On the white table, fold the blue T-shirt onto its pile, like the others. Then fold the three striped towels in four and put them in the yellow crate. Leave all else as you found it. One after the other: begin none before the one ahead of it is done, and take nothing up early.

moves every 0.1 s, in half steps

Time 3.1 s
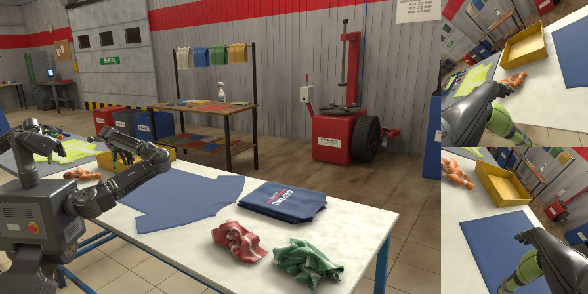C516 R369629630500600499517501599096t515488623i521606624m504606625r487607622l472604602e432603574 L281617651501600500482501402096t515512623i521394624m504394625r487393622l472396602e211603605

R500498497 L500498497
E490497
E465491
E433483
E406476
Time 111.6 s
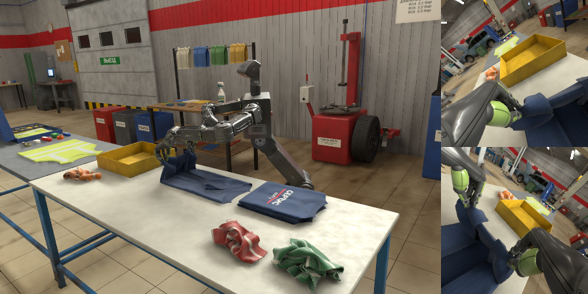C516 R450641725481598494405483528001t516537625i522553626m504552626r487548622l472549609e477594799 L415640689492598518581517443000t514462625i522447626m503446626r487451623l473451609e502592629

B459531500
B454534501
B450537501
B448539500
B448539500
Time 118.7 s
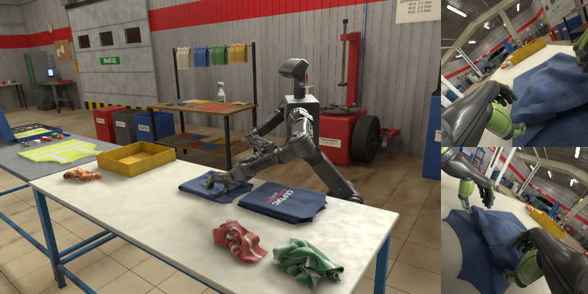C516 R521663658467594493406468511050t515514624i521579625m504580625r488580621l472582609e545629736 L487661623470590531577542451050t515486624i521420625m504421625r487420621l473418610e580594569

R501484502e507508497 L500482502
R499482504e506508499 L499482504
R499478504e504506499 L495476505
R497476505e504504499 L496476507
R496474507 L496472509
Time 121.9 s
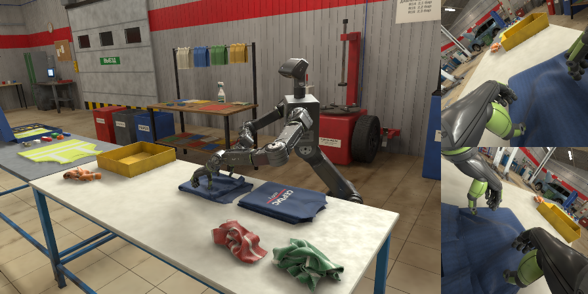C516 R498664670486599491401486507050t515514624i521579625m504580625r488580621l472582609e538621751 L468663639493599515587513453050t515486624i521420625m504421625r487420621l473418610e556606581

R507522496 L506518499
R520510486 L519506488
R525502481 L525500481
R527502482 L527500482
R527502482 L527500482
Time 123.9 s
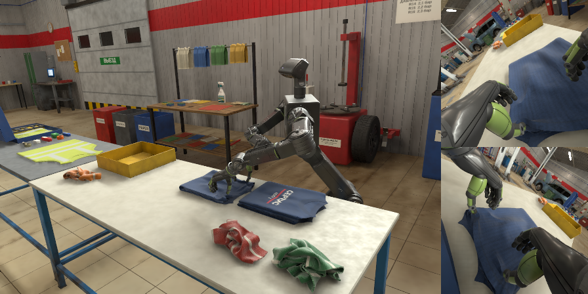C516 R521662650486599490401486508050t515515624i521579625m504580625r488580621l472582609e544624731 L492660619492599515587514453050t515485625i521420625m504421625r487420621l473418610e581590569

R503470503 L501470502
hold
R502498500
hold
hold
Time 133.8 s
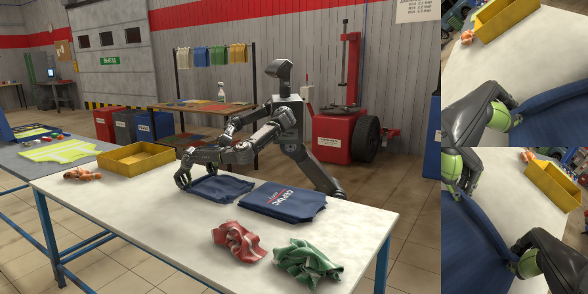C516 R481672694509598485408514538005t515532625i522553626m503552626r487549623l472549609e518615768 L445671659518598500581486443003t516468625i521451625m506450626r488452622l472451610e523612612

hold
Rt505538482
Rt505539482i499477490m502487494
Rt505539481
Ri499476489
Rt505540481i498475489m504487494
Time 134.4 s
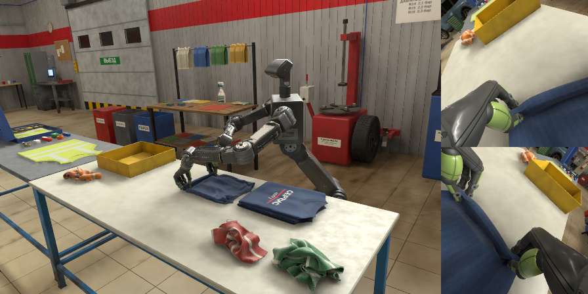C516 R481672694509598485408514538004t515533625i520553626m501551626r487549623l472549609e518615768 L445671659518598500581486443002t517468625i521451625m508451626r488452622l472451610e523612612

R506494501501500502500 L507492497
R514476495t505541480m503486493 L514474493501500502500
R519460488501502504500 L518458486503500505500e519478470
R522452487503504505500 L520452484503500505500
R522446487503502505500 L522446487503500505500
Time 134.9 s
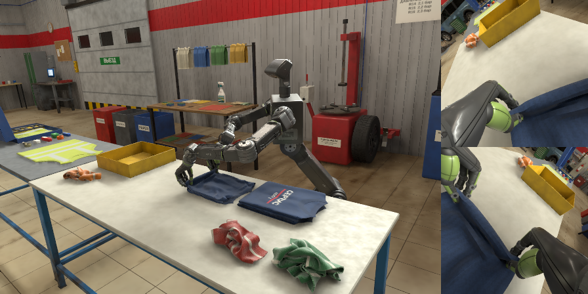C516 R484665692506599486409511539004t516532625i522551626m509551627r487550623l472549609e517612766 L448664656515599502581489442002t517468625i521451625m508451626r488452622l472451610e527609606

R522440487503500507500t504542480e492470482 L522440487505500505500
R520436486503500507500e490462479 L520434486505500505500
R520434486503500507500e489450477 L520434486504500507500
R520436486503500507500e489442475 L519434488504500507500
R522434487504500507500e491436475 L519434488505500505500
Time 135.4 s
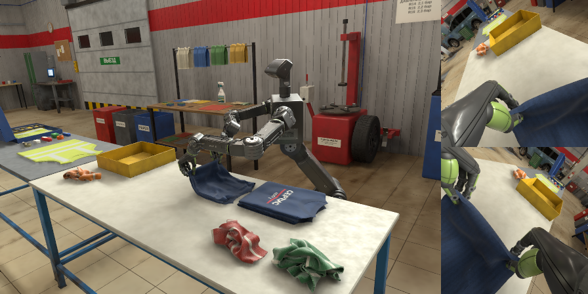C516 R489648688500599489408504540004t516532625i522551626m509551627r487550623l472549609e515600761 L453647652509599506581496442002t517468625i521451625m508451626r488452622l472451610e534602598

R522434487504500507500e494426474 L520434486505500505500
R519434488503500507500e497424477 L520434486505500505500
R520434486502500509500e503428478 L520434486504500507500
R522432487502500509500e506428473 L520434486504500507500
R519432490503500507500e512418476 L515434489505500505500
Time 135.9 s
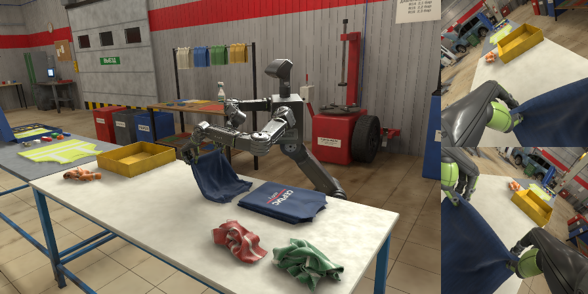C516 R494631684492599492408496540004t516532625i522551626m509551627r487550623l472549609e514581755 L458630648503599511582504442002t517468625i521451625m508451626r488452622l472451610e541596593

R509430496503500507500e514422485 L509430496504500507500
R504432501503498507500e517428490 L506432501504500507500
R504426501503498507500e523418491 L501428502504500507500
R503428503503500507500e527424492 L502430500503500505500
R504428501502500509500e529430492 L502430500505498505500
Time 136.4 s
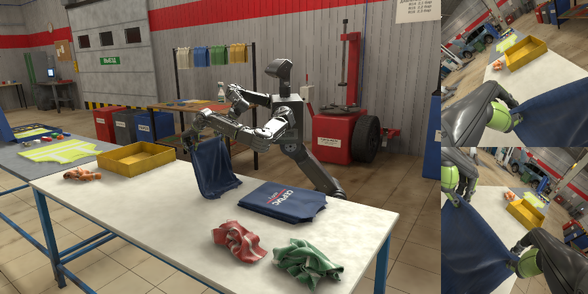C516 R495612683486599495409489539004t516532625i522551626m509551627r487550623l472549609e520558753 L459611647497599515581511443002t517468625i521451625m508450626r488452622l472451610e541592592

R504430501503500507500e530436493 L504430501504498507500
R503430503504498507500e528446494 L504428501504500507500
R505430503504498509500e532446495 L502430500504500507500
R503428503502500509500e536446494 L501430502503500507500
R503428503503500507500e543444494 L504430501503500507500
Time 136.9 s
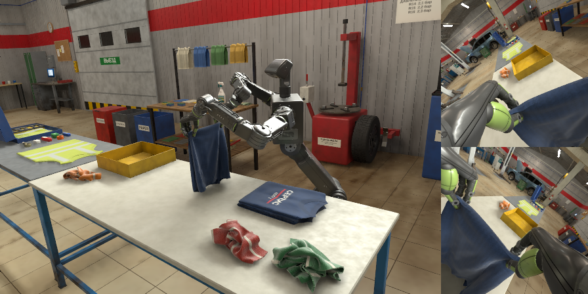C516 R495593683478598498409481538004t516533625i522551626m509551627r487550623l472549609e528542752 L459592647490598519581519444002t517468625i521451625m508450626r488452622l472451610e539588593

R505430503503500507500e538452495 L504430501505498505500
R506430501502500509500e530464495 L502428500505498505500
R504430501502498509500e534462494 L502430500504500507500
R503444503e537464492 L501444502503500507500
R503468503501500502500 L504470501
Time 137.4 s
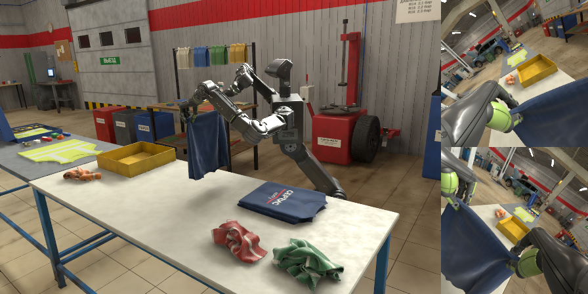C516 R495576683473596500410475537004t516533625i522552626m509551627r487550623l472549609e539530752 L459574647485596523580526445002t517468625i521451625m508450626r488452622l472451610e535583596

hold
hold
hold
hold
L503496503
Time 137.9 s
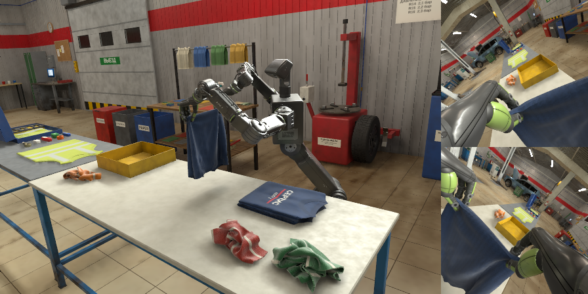C516 R494575683473596501411474537004t516533625i522552626m509551627r487550623l472549609e539530752 L459574647485596523580526445002t517468625i521451625m508450626r488452622l472451610e535583596

R505498505
hold
hold
hold
hold
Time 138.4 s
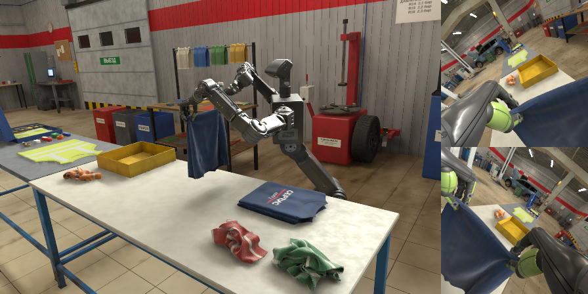C516 R495575683472596500411474537004t516533625i522552626m509551627r487550623l472549609e539530752 L459574647485596523580526445002t517468625i521451625m508450626r488452622l472451610e535583596

R492496527500494502500 L501496521501494502500
R477496552501490504500 L501496539501490504500
R470498565501488504500 L502498552501488504500
R471498563499488504500 L503496550501488504500
R471498561501488504500e493502564 L504496546501488504500
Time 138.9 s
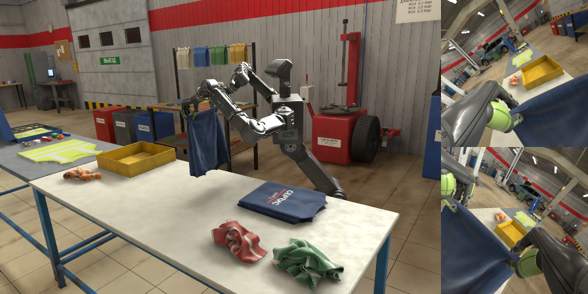C516 R488575695470595498409472529004t516533625i522552626m509551627r487550623l472549609e536530766 L458574656480595522583529453002t516468625i521451625m508450626r488452622l472451610e533583597

R472498557501488504500e498502563 L502496544503490505500
R474498558501490504500 L502498544503490505500
R474498560501490504500 L502498544501488502500
R471498561501488504500 L503496548501488504500
R471498561501488504500 L503496548501488504500
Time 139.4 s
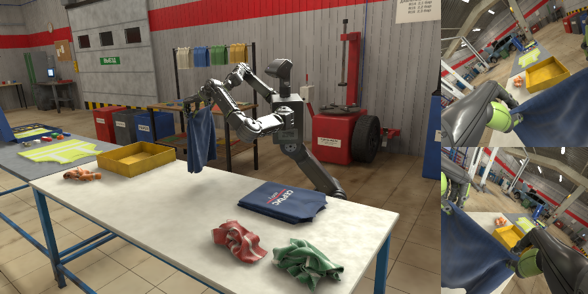C516 R479575711466594496407468519004t517533625i522552626m509551627r487550623l472549609e536532785 L458573668474594522587533463002t516468625i521451625m508450626r488452622l472451610e528583600

R472498559501488504500 L504498546501488504500
R472496557501488504500 L502498544501488504500
R472496559501488504500e511520560 L502496544501488504500
R472496559501488504500e515520559 L502496546501488504500e478488524
R474498560501488504500e513524557 L504496546501490504500
